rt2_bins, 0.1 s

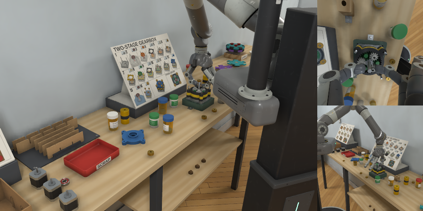R 551 9 102, -3 -3 -100, -82 -57 4, 22, tips 0 -24 158, 30 120 161, 0 22 160, -30 125 157. Base. Camera -662 644 647, 85 -29 -44, -32 -95 1

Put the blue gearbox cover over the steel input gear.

0 126 132 136 128 128 128 188 128 128 128 128 126 129 128 129 128 128 128 128 128 128 128
